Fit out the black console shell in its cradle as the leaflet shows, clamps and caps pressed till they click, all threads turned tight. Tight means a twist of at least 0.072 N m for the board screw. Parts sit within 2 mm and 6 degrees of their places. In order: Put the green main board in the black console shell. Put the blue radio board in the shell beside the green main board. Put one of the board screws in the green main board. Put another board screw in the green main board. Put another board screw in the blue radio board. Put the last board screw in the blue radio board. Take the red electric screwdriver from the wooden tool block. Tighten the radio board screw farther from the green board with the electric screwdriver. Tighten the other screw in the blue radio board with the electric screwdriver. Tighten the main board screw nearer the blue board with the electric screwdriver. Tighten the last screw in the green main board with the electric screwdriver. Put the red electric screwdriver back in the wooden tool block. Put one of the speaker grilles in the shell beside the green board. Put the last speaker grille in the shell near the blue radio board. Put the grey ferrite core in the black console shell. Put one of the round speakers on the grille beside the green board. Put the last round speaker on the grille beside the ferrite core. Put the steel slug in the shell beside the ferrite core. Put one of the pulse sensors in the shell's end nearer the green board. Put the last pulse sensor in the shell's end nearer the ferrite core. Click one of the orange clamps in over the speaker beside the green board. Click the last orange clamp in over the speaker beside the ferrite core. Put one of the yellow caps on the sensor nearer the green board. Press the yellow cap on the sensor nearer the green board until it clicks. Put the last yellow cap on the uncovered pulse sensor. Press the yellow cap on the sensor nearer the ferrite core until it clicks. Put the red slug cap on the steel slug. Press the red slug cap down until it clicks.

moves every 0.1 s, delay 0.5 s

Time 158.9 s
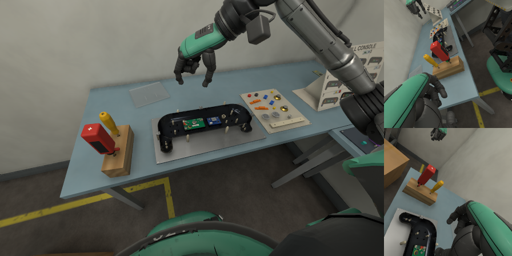C552 R509557338497599512401496510033t515514625i515580626m507543574r490540566l479539560e601549304 L373576278500600500413500451015t517475607i517432608m506457574r490459566l479461559e383517195 E485547

R551500520498506499500e514488482
R550500520498507499500
R550500520498507500500
R551500520498507500500
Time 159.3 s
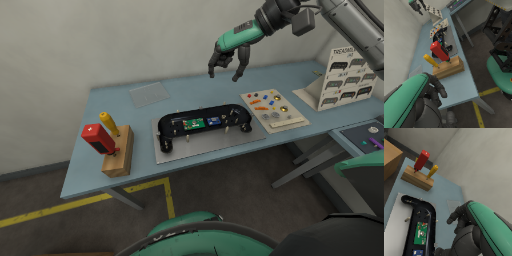C551 R532558347498600509402497520033t515514625i515580626m507543574r490540566l479539560e613545293 L373576279500600500413500451015t517475607i517432608m506457574r490459566l479461559e383517195 E485547

R551500520498507499500
R551500520498507499500
R550500520498507499500
R550501520498507499500
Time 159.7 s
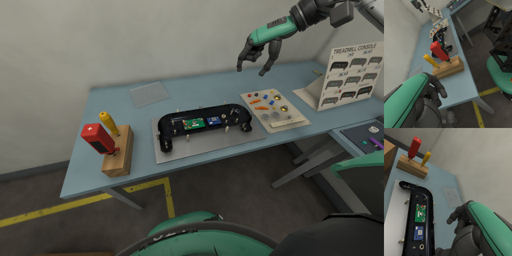C552 R554557355499600506405497530033t515514625i515580626m507543574r490540566l479539560e620540284 L373576278500600500413500451015t517475607i517432608m506457574r490459566l479461559e383517195 E485547

R550502520499506499500
R545511518499506499500
R536526515499505499500
R524541510499503499500
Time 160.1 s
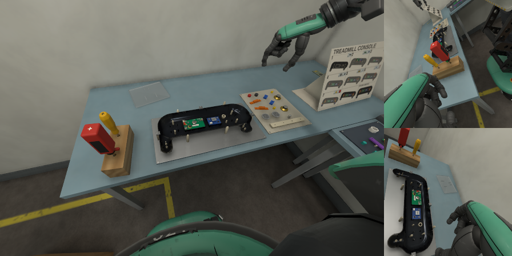C552 R577557364499600503408498540033t515514625i515580626m507543574r490540566l479539560e622538281 L373576278500600500413500451015t517475607i517432608m506457574r490459566l479461559e383517195 E485547

R511550505
R503554501
R500554500
R499554500e501506495
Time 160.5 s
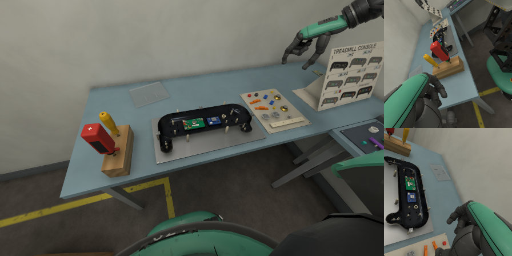C552 R597561372500600501412499548033t515514625i515580626m507543574r490540566l479539560e620540284 L373576278500600500413500451015t517475607i517432608m506457574r490459566l479461559e383517195 E485547

R499554500e500506497
R500554500e497513501
R500554500e495516503
R500547500e494515504
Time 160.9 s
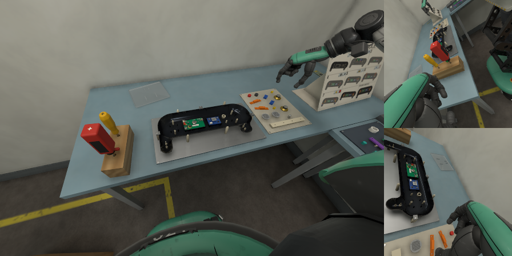C552 R602583373500600500413500550033t515514625i515580626m507543574r490540566l479539560e621543283 L373576278500600500413500451015t517475607i517432608m506457574r490459566l479461559e383517195 E485547

R500536500
R500522499
R499509499
R500501500
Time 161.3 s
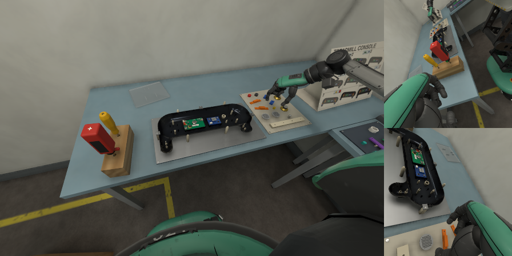C552 R602610373500600500413500550033t515514625i515580626m507543574r490540566l479539560e620549283 L373576278500600500413500451015t517475607i517432608m506457574r490459566l479461559e383517195 E485547

hold
hold
hold
hold
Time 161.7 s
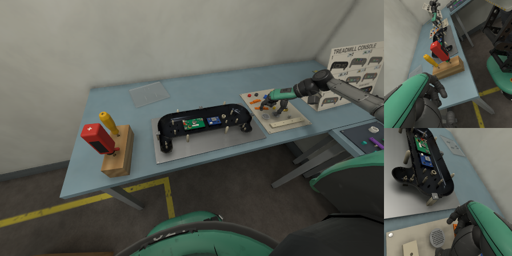C552 R602621373500600500413500550033t515514625i515580626m507543574r490540566l479539560e618553284 L373575278500600500413500451015t517475607i517432608m506457574r490459566l479461559e383517195 E485547

R500499501
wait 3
R500509498500501501500
R500517497
R500518498
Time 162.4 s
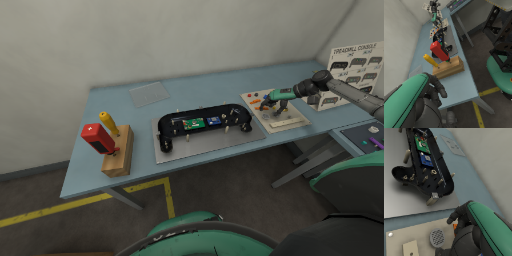C552 R602620374501600500413500550033t515514625i515580626m507543574r490540566l479539560e618553284 L373576278500600500413500451015t517475607i517432608m506457574r490459566l479461559e383517195 E485547

R500513500
R500507500
hold
hold
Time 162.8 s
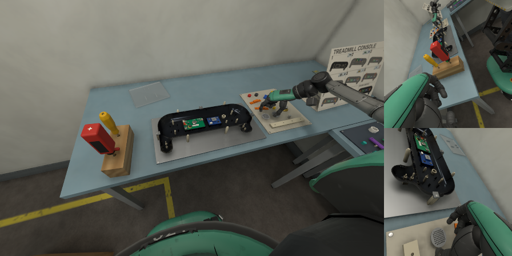C552 R602623373500600500414500550033t515514625i515580626m507543574r490540566l479539560e618554284 L373576278500600500413500451015t517475607i517432608m506457574r490459566l479461559e383517195 E485547

hold
Rt500504500i500497500
Rt500506500i500495500
Ri500495500
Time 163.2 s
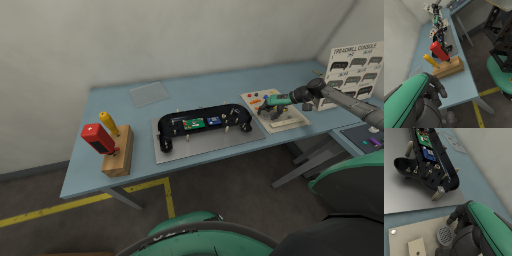C552 R602628373500600500414500550033t515514625i515580626m507543574r490540566l479539560e616556285 L373576278500600500413500451015t517475607i517432608m506457574r490459566l479461559e383517195 E485547

Rt500505500i500494500
Rt500505500i500494500
Ri500494500
Rt500501500i500498500
Rt501505499i501494499m500500499r500500499l500500499
Rt500508498i501492498m500500497r500500497l500500497
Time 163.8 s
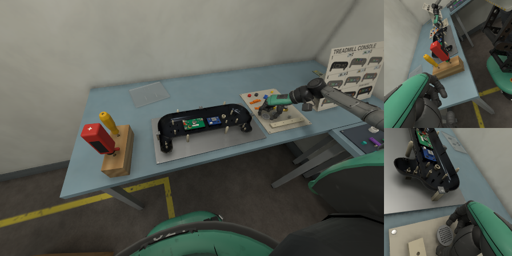C552 R602628373500600500414500550025t515519625i515575626m507543574r490540566l479539560e616556285 L373576278500600500413500451015t517475607i517432608m506457574r490459566l479461559e383517195 E485547

Ri501492498
Rt500509498i500491498m500500497r500500497
R500498500m500500497r500500497l501501498
R500495500i501491499m500500497l501501498
R500493500m500500497r500500497l501501498
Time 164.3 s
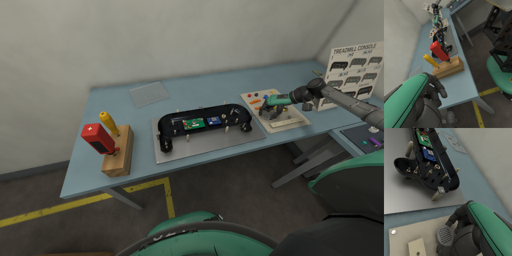C552 R602628373500600500414500550022t515520625i515571626m507543574r490540566l479539559e616556284 L373576278500600500413500451015t517475607i517432608m506457574r490459566l479461559e383517195 E485547

R500490500m500500497r500500497l500500498
R500479500
R499467500i501491498m500500497r500501498l500500498
R489461498500499500500
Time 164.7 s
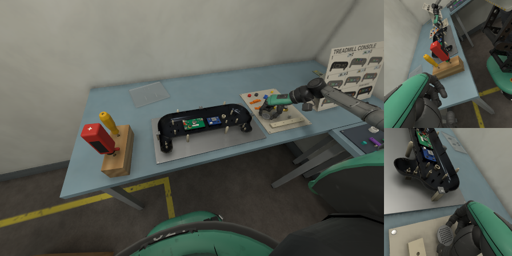C552 R602627373500600500414500550021t515521624i514571625m507543570r490540562l479540556e616556284 L373576278500600500413500451015t517475607i517432608m506457574r490459566l479461559e383517195 E485547

R477462495499497500500
R464475493499495500500m500501499r499501499l500501499
R454489492500494500500
R449498491500494501500
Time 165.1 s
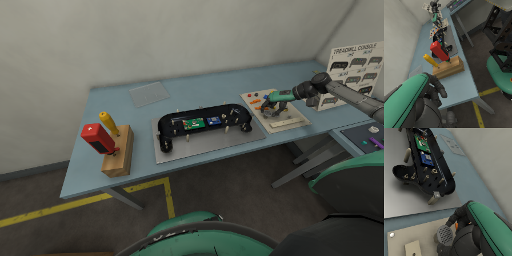C552 R601620373500600500414500551021t515521624i515571626m507543567r490540559l479540554e618554283 L373576278500600500413500451015t517475607i517432608m506457574r490459566l479461559e383517195 E485547

R448499491500494501500
R448499491500493501500e494505508
R448499490500493501500
R448499490500494500500
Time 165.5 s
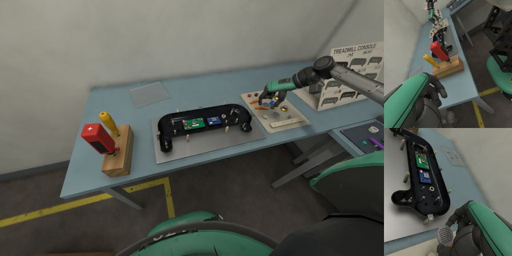C552 R587607370501600500411500545022t515521624i515571626m507544564r490542557l478541552e621548281 L373576278500600500413500451015t517475607i517432608m506457574r490459566l479461559e383517195 E485547

R449500490500494500500
R449499491500493501500
R449500491500493501500
R449499491500494500500
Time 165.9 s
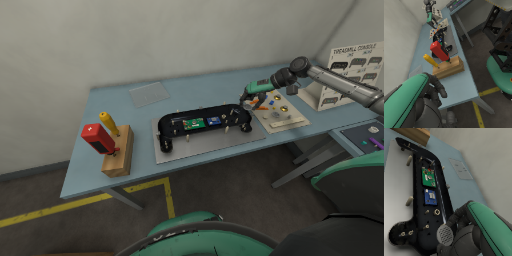C552 R567607367500600500407500537022t515521624i515571626m507544564r490542557l478541552e619550283 L373576279500600500413500451015t517475607i517432608m506457574r490459566l479461559e383517195 E485547

R449499490500494500500
R448499490500493500500e477510519
R448499490500493500500
R449499491500494501500
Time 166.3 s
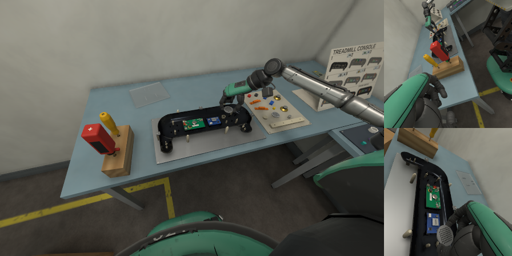C551 R544607363499600500404499527022t515521624i515571626m507544564r490542557l478541552e614555289 L373576279500600500413500451015t517475607i517432608m506457574r490459566l479461559e383517195 E485547

R449499491500494501500
R449499490500493500500
R450501490501493500500
R456511492501495501500
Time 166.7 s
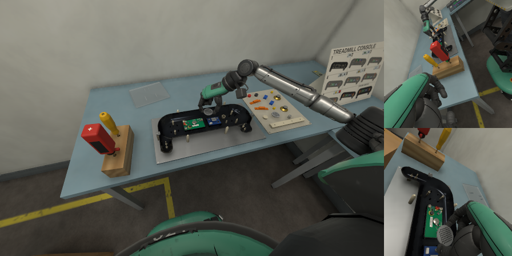C552 R521607359500600499402500518022t515521624i515571626m507544564r490542557l478541552e605561297 L373576279500600500413500451015t517475607i517432608m506457574r490459566l479461559e383517195 E485547

R464521494500496501500
R480526496
R494523498e495506499
R501514499
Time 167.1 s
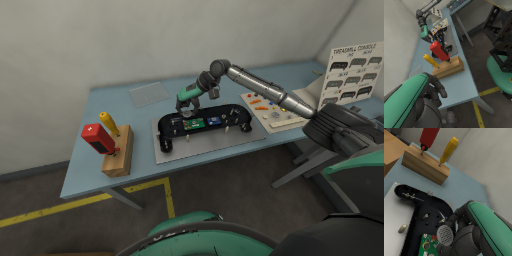C552 R496607354500600499400500506022t515521624i515571626m507544564r490542557l478541552e587566306 L373576279500600500413500451015t517475607i517432608m506457574r490459566l479461559e383517195 E485547

hold
hold
hold
R500503500
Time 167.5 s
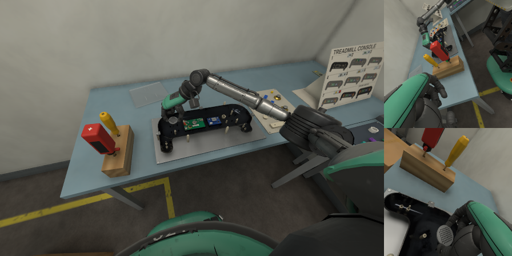C552 R486617353499600499400499503022t515521624i515571626m507544564r490542557l478541552e579570307 L373576278500600500413500451015t517475607i517432608m506457574r490459566l479461559e383517195 E485547

R500505499501499501500
R501506499t502508499r500501500
R501506499
R500506500
